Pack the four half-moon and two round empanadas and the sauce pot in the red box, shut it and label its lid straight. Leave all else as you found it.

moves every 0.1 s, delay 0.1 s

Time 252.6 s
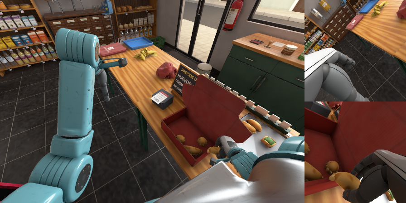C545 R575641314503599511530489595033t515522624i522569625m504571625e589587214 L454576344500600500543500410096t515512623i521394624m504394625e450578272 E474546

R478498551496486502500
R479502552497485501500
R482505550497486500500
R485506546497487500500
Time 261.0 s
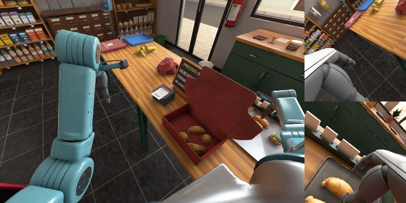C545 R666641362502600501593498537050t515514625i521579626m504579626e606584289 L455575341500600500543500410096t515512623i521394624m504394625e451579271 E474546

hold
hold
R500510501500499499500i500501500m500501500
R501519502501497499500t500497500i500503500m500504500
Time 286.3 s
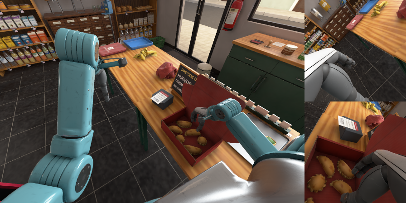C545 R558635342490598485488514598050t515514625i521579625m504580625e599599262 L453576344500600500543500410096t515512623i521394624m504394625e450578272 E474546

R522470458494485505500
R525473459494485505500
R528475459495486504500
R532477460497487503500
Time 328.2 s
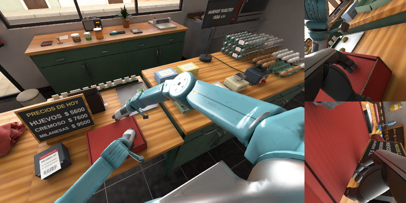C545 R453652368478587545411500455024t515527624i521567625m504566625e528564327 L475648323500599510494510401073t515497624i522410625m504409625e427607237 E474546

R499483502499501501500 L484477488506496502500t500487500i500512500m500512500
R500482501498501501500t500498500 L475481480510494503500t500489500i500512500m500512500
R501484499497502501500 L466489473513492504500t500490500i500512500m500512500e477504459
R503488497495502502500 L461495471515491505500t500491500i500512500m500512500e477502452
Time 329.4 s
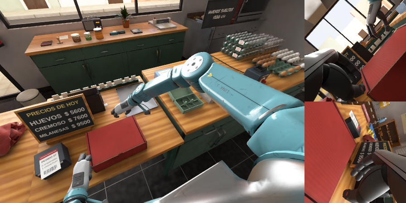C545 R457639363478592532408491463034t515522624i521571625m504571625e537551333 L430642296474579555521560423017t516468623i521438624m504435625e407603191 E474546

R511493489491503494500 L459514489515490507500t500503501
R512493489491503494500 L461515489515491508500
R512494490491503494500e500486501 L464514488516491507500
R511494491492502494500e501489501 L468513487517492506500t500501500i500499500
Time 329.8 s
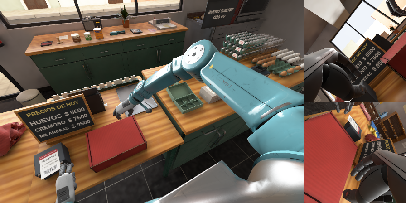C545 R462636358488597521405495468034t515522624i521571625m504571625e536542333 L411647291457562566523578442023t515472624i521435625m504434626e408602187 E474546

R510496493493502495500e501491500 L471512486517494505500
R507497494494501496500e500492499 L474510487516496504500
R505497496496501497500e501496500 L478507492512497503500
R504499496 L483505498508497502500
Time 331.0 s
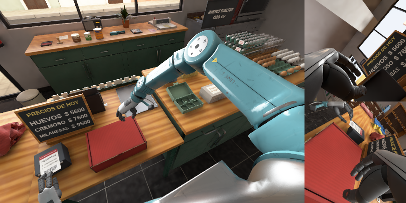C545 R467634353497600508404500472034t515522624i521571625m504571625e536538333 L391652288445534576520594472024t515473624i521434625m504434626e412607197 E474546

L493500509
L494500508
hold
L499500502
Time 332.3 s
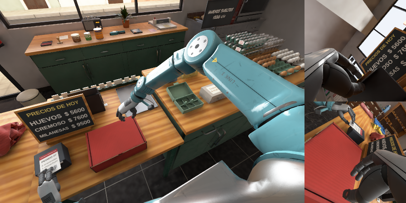C545 R467634353497600508404500472034t515522624i521571625m504571625e536538333 L388652292445534576520594472008t515465624i521442626m504444626e412607201 E474546

Lt500495500i500506500m500501499
Lt500495500i500506500
Lt500495500i500501500
Lt500498499i500504498m500502499
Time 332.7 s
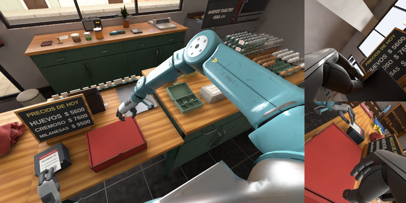C545 R467634353497600508404500472034t515522624i521571625m504571625e536538333 L388652292445534576520594472000t515461625i521446627m504445625e412607201 E474546

Lt500495497i499506497m500503499
Lt500491496i499509496m500505498
Li499509497
Lt501490497
L500499499m501503499
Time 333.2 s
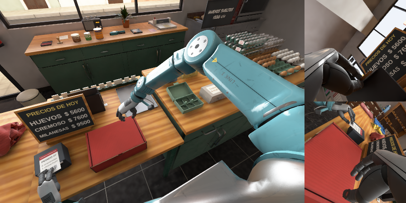C545 R467634353497600508404500472034t515522624i521571625m504571625e536538333 L388652292445534576520594472000t515460624i521447626m504447625e412607201 E474546

L500491499t501491497
L500483500
L500475500m500503499
L501469499
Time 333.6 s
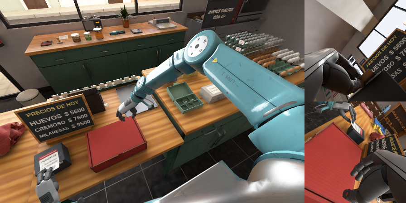C545 R468634353497600508404500472034t515522624i521571625m504571625e537538333 L388649292445534576520594472000t515459624i521448626m504447625e410606198 E474546

L502462500
L505460503
L519469510501502500500
L534481517501503500500
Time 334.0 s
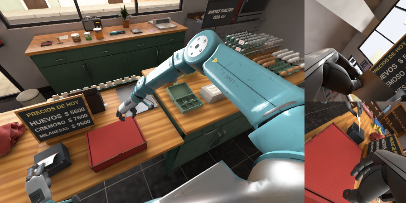C545 R468634353497600508404500472034t515522624i521571625m504571625e536538333 L389633293445535576520594472000t515459624i521448626m504447625e404601191 E474546

L545492522501504500500
L548500524500504500500
L549503524500504500500
L548503524500504500500
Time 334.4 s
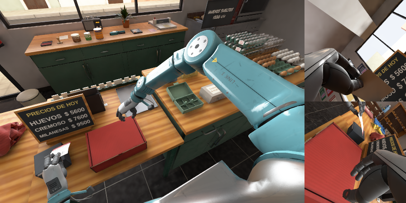C545 R467634353497600508404500472034t515522624i521571625m504571625e536538333 L407629301449535578519594471000t515459624i521448626m504447625e410606195 E474546

L548503524500504500500
L549503524500504500500
L549503524500504500500
L548503524500504500500
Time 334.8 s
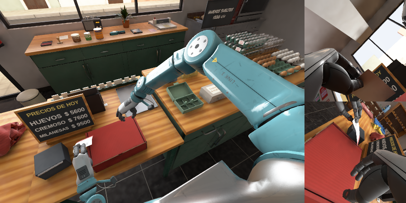C545 R467634353497600508404500472034t515522624i521571625m504571625e536538333 L428630312453534581517594471000t515459624i521448626m504447625e423611205 E474546

L547503524500504500500
L545503522500504500500
L535502517
L523501511499502500500
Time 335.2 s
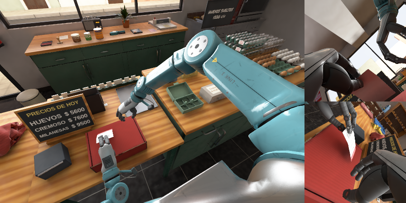C545 R467634353497600508404500472034t515522624i521571625m504571625e536538333 L448631322457534584515594470000t515459624i521448626m504447625e436614216 E474546

L511501505
hold
L500500500
hold
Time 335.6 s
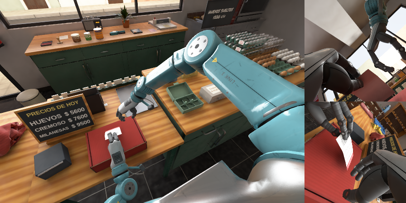C545 R467634353497600508404500472034t515522624i521571625m504571625e536538333 L455632325458534584515594469000t515459624i521448626m504447625e440614220 E474546

R499500499 L500501501
R492502496 L498505503501498499500
R484504493e491508498 L497508505501497498500m500504498
R479505492e489511497 L499510502500498498500
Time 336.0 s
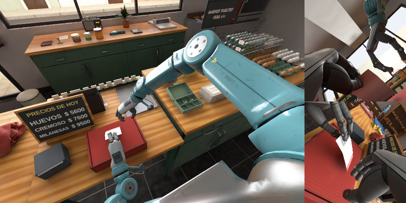C545 R466634353497600508404500472034t515522624i521571625m504571625e535538333 L454633325458534584516594470000t515459624i521448626m504447625e440614221 E474546

R477505490e485511496 L502511498499499498500
R475505489e483509494 L503512495
R475506489e482510493 L502513494498500499500
R477507491e484512493 L502512495497500499500
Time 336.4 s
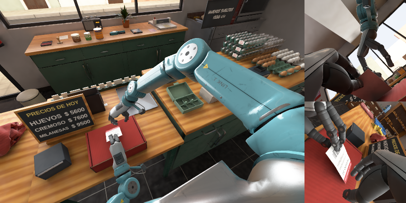C545 R456637348497600508404500472034t515522624i521571625m504571625e529542331 L455637325457536583519593470000t515459624i521448626m504447625e443613222 E474546

R480509492e486515493 L502511496496500498500
R484511493e490517494 L502510497495500498500
R488513494e493517494 L501509498495500498500
R493513496e496517496 L501506499
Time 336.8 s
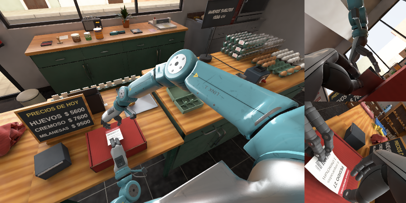C545 R448640345497600508404500472034t515522624i521571625m504571625e523548328 L456642323458541581521591464000t515459624i521448626m504447625e444614221 E474546

R497512498e498513496
R499512498e499512497
R499510499 L500499500
R499506499
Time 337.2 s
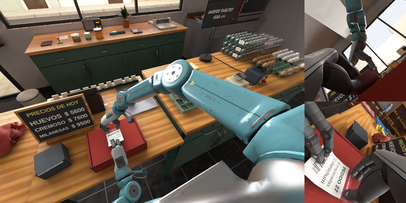C545 R446646344497600508404500472034t515522624i521571625m504571625e521555327 L456644323458544580522590462000t515459624i521448626m504447625e444614221 E474546

R500505500500500500500
hold
hold
Lt500496499i500503499m500502499
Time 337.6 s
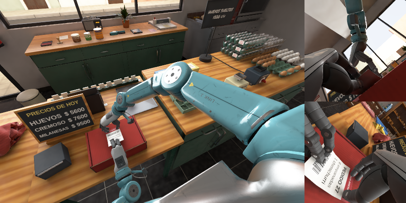C545 R445646344497600508404500472034t515521624i521571625m504571625e521555326 L456643323458543580522590462000t515459624i521448626m504447625e444614221 E474546

Rt499502500 Lt499500500i500501500m500501500
Ri500501501 Lt500501500i500499500m500499500
Lt500502500i500498500m500498500
R501505500i500502501 Lt500502500i500497500m500497500
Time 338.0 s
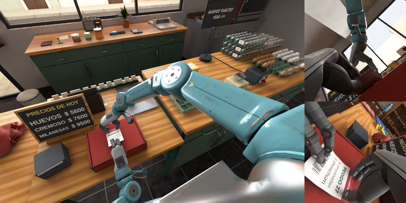C545 R445646344497600508404500472034t515521624i521571625m504571625e521555326 L456643323458543580522590462000t515460624i521447626m504447625e444614221 E474546

Lt500503500i500497500m500497500
Rt499503499 Lt500509500i500491500m500492500
Lt500511500
Lt500510500m500494500
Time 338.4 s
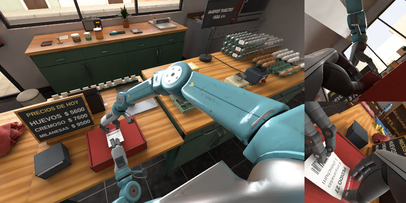C545 R445646344497600508404499472034t515522624i521570626m504571625e521555327 L456643323458543580522590462007t515465624i521443626m504442625e444614221 E474546

Rt501500500i500503500 Lt500507500
Ri500504500
Rt501498501
hold
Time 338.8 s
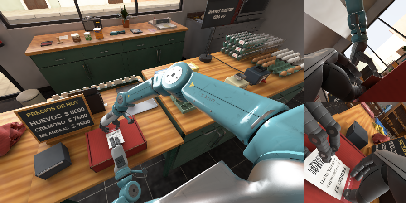C545 R445646343496600508404499472031t515524624i521570625m504571625e521556326 L456643323458543580522590462021t515473624i521437626m504437625e444614221 E474546

Ri500504501 Lt501502500
hold
Rt500497501 L501501499499500499500t501502501
Rt501496501 L501500498497500499500t500502501
Ri500504501 L502499496496501500500t500501501
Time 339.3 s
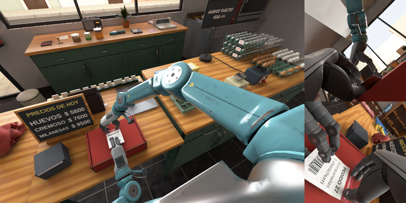C545 R445646344497600508404499472031t515524624i521571625m504571625e521556326 L456643323459545579522590461021t515472624i521437626m504437625e444614220 E474546

L503498493496503500500
Rt500495500 L504498490497508499500
L503498488498513499500t500498500
L503499485497516499500t500496500
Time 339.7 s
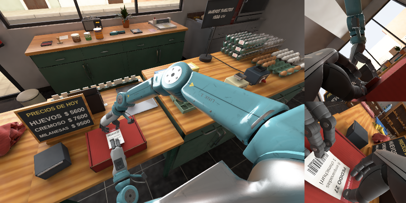C545 R445646344497600508404499472033t515522624i521571625m504571625e521556326 L457643319465549580519587455022t515473625i521437626m504436625e441614215 E474546

L503499484496517499500
L503500483496517499500
L502502482495517499500
L500504484494516499500
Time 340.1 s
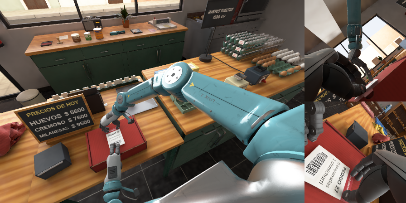C545 R445646344496600508404499472035t515520624i521571625m504571625e521556327 L459643312486554583508584446018t515470625i521437626m504436625e427613206 E474546

Rt501500500 L498507490494515499500
L497509497496513500500
L497512500497511500500
Rt501501500 L497511502498509500500
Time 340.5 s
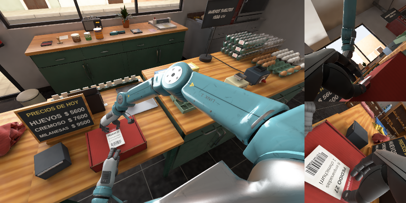C545 R445646344496600508404499472035t515520624i521571625m504571625e521556327 L460646308504560580497580440018t515470625i521437626m504436625e415609203 E474546

L497508503499505500500
L497505503499502500500
Rt500502500 L499502502
hold
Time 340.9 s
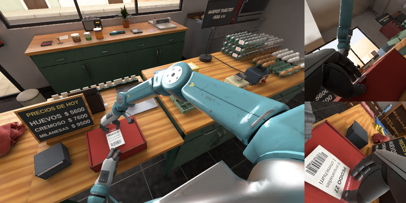C545 R445646344496600508404499472035t515521624i521571625m504571625e521556327 L459649309509562578492579439018t515470625i521437626m504436625e411607206 E474546

L500500501
Rt501502500
hold
R501505499
R502504496t500502500
R504504493
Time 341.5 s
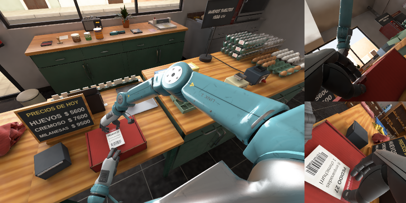C545 R445646344496600508404499472034t515522624i521572625m504571625e521556327 L459649309509562578492579439018t515470625i521437626m504436625e411607206 E474546

R505504490
R506504488i501502500e508500503
R507505486
R508505485t500499500 Lt499500499
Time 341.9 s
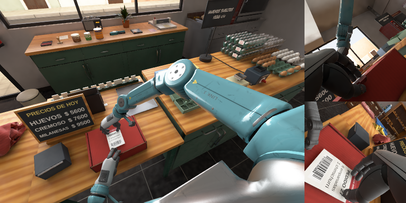C545 R447646340496600508404499472033t515524624i521574626m504571625e524554328 L459649309509562578492579439018t515470625i521437626m504436625e412607206 E474546

R509504484i501500500
R509504483i501499500
R510505482t502498500
R510505482t502498500i501498500
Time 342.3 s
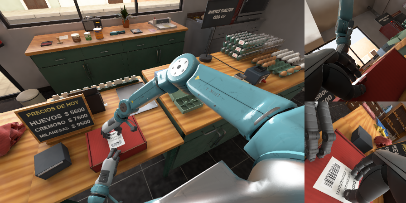C545 R450647334496600509404499472034t514523624i521573625m504571625e525551329 L459649309509562578492579439018t515470624i521437626m504436625e412607206 E474546

R510504483
R510504484t502499501
R509504485t501502500i500499500m500499500
R508504486t501507499i499497499m500498499 Lt500500501
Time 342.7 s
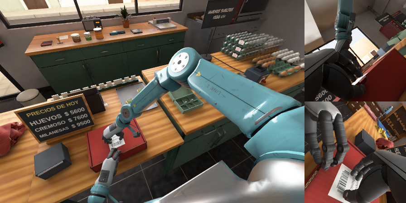C545 R453647327496600509404499472034t514522624i522572625m504571625e526547330 L459649309509562578492579439018t515470624i521437626m504436625e412607206 E474546

R507504487499500500500t501509498i499495499
R506504490t501505499i500497500m500499500
R504503494t501500500
Rt501497501i500501501m500501501
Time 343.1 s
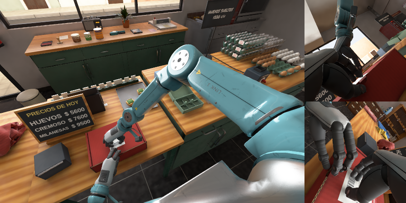C545 R455647323496600508404498472024t515529623i521568624m504569625e525545330 L459649309509562578492579439019t515470625i521437626m504436625e412607206 E474546

Rt501496501
Ri501502501
R503501499t500496501i501503501m500501500 L499499499t499501499i500498499m500498500
R504493500498500498500t500492501i501507501m500505500 L495492494498499500500t499508499i500492499m500493500
R507482502496502498500t500484501i500515500m500513500 L490484488496498500500t500513499i500487500m500487500
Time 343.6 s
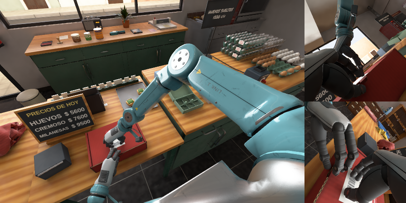C545 R456647322496600507404499472029t515525624i521569625m504571625e526544330 L459649308509562578493578438020t515471624i521436625m504435625e411607206 E474546

R514470507495506498500t500481500i500518500m500517500 L480477484495497500500t500516500i500484500m500484500
R524466510494508499500t500485500i500514500m500513500 L472474482494495500500e477483475
R532469514496511501500 L466474483494494500500i500494500
R536475516498513502500 L463476485494493500500
